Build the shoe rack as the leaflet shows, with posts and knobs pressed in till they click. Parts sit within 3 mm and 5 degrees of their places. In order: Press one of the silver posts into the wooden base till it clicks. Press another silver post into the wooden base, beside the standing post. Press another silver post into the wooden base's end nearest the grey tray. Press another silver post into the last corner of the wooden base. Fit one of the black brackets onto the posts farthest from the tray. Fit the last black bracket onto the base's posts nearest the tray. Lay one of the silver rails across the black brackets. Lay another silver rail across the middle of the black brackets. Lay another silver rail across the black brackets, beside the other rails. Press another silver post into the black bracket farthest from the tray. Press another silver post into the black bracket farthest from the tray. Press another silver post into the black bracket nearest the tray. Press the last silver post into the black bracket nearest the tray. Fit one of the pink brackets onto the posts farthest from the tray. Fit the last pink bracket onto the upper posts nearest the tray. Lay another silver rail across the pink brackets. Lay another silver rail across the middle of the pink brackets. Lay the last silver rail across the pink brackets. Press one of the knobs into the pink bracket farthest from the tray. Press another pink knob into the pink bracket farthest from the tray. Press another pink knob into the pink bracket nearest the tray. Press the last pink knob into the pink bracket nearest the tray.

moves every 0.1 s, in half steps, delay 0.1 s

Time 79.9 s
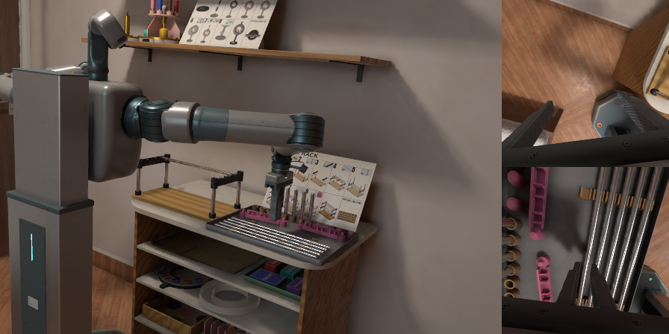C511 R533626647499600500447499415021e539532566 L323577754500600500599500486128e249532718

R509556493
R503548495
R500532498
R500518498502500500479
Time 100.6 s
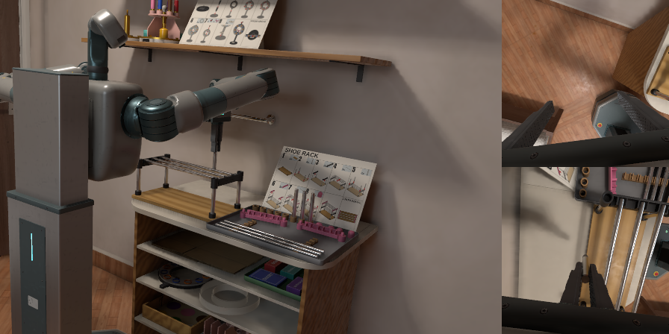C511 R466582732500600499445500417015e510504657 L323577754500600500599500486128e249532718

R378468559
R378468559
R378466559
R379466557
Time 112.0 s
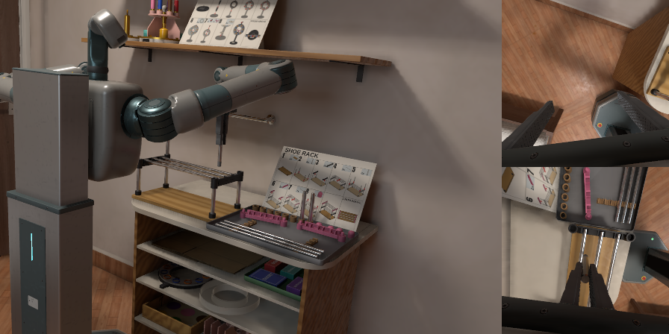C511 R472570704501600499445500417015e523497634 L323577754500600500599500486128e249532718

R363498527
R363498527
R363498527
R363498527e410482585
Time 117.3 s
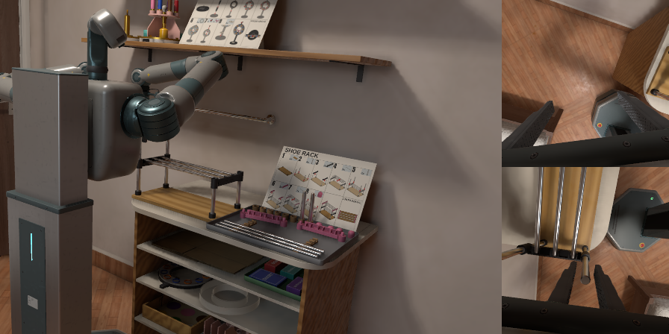C511 R390578723500600500445500416036e464493682 L323577754500600500599500486128e249531719

R519416491
R537442488e523468476
R554468484500500500504e539480476
R583498477
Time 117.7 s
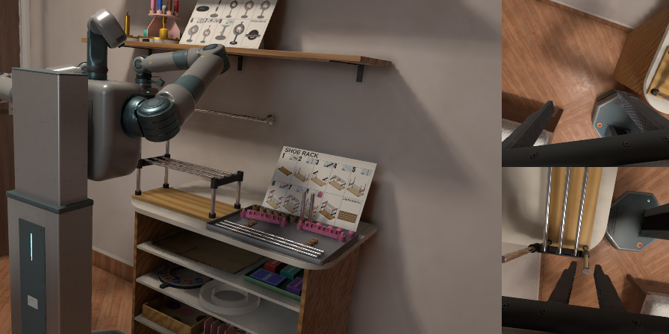C511 R393564722500600500445500416036e466487678 L323577754500600500599500486128e249531719

R611514469
R628526466
R636530463
R638532463
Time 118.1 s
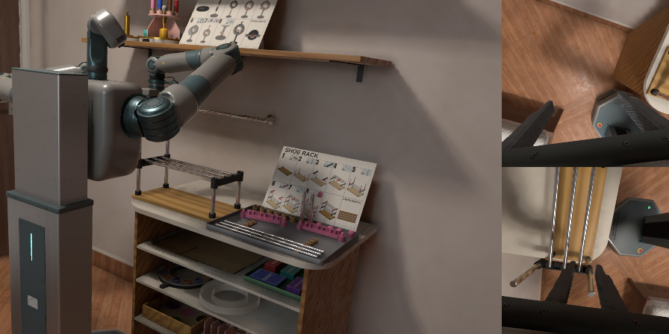C511 R409565718500600500445500416040e480487672 L323577754500600500599500486128e249531719

R636530463e604524438
R636530463
R636530463
R638530463
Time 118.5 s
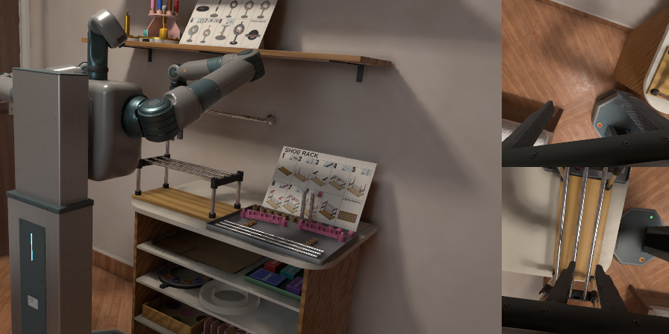C511 R428570713499600500445500416040e499491661 L323577754500600500599500486128e249531718

R638532463
R638532465e581534419
R638532463e574532416
R638530463
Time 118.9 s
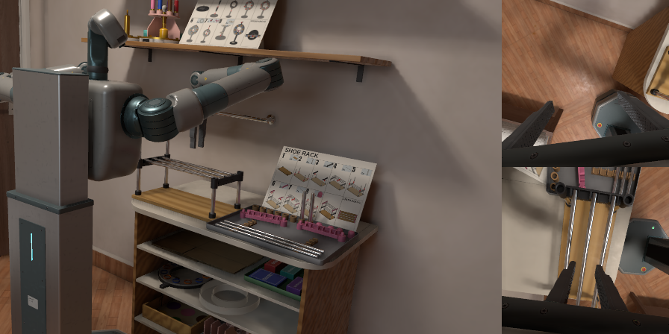C511 R454576707499600500445500416040e514497648 L323577754500600500599500486128e249532718

R638530463
R638530463
R638530465
R638532463e546536418
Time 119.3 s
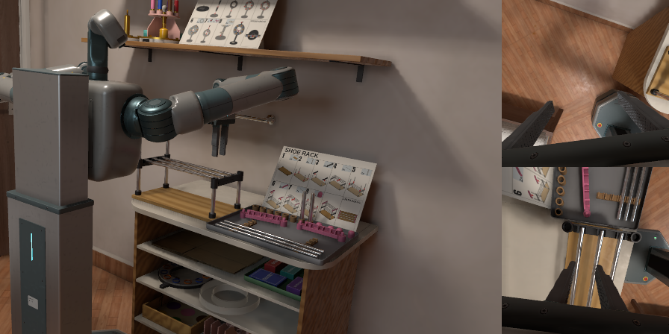C511 R476582702499600500445500416040e526503632 L323577754500600500599500486128e249532718

R638532463e539532421
R636532463
R636530463
R638530463
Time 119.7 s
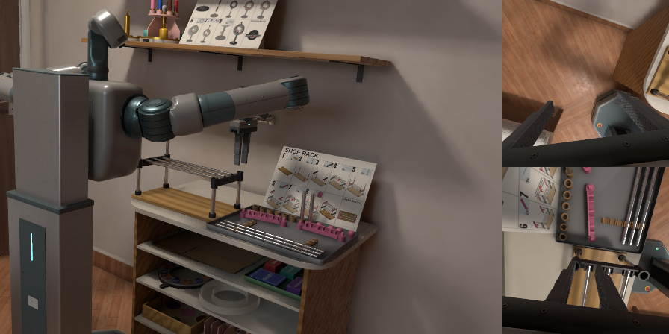C511 R499587696499600500445500416040e533509618 L323577754500600500599500486128e249532718

R638530465
R638532465e516526449
R638532465
R638532463
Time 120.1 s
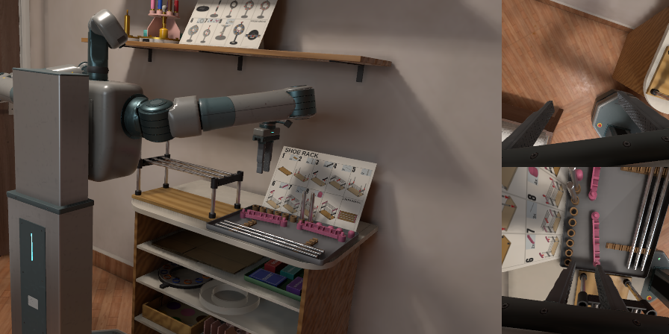C511 R522592690499600500445500416040e538515607 L323577754500600500599500486128e249532718

R636532463
R636530465
R632528466
R611524471
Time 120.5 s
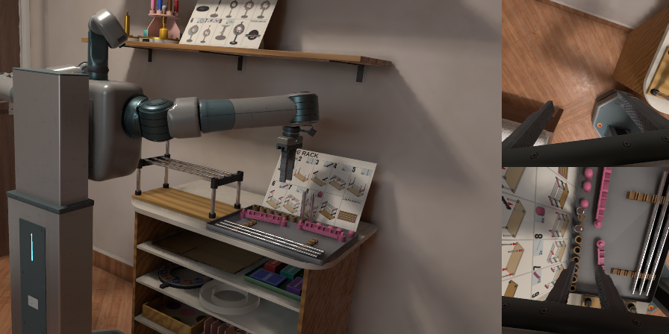C511 R545598685499600500445499416040e539519600 L323577754500600500599500486128e249531718

R585518477
R550510484
hold
hold
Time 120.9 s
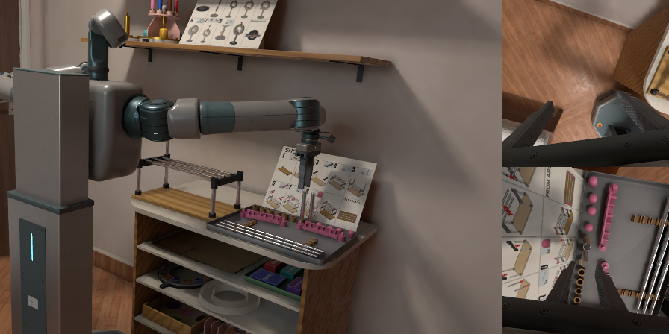C511 R561601680499600500445500416040e540523598 L323577754500600500599500486128e249532718

hold
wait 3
R498498500
hold
R498498502
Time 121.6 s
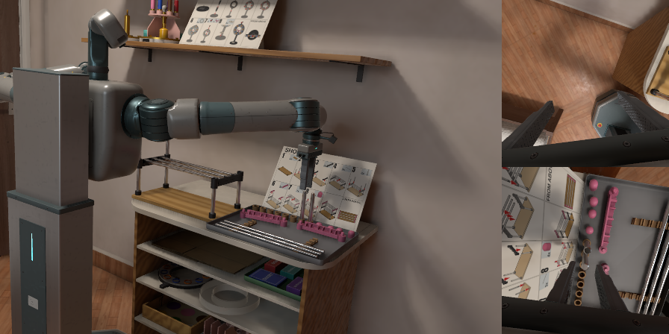C511 R561602680500600500445500417040e540523598 L323577754500600500599500486128e249531718

R498498500
hold
hold
R500518498e499502508
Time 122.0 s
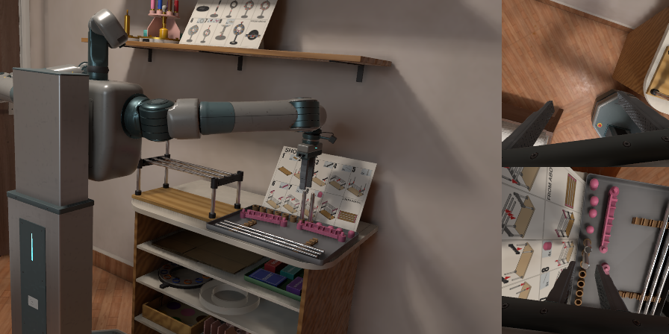C511 R561602681500600500445500416040e540523599 L323577754500600500599500486128e249531718

R500538498
R500558498
R497566496
R499558496
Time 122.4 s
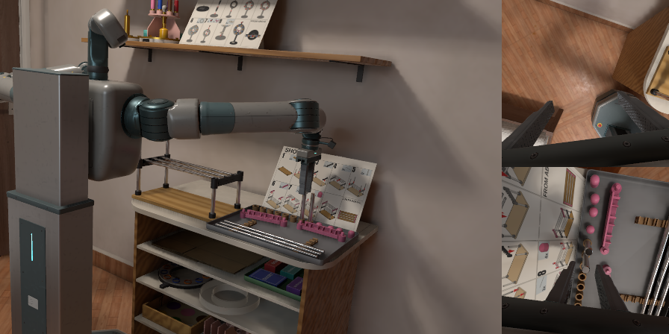C511 R561608681500600500445500416040e540524599 L323577754500600500599500486128e249531718

R499546496
R500526498
hold
hold
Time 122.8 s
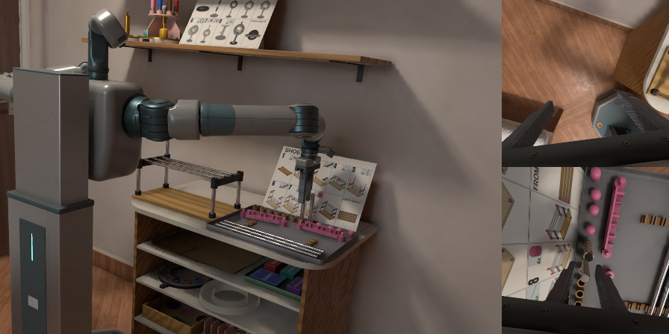C511 R561616680500600500445500416040e540528600 L323577754500600500599500486128e249531718

hold
R498498498500500500460
hold
hold
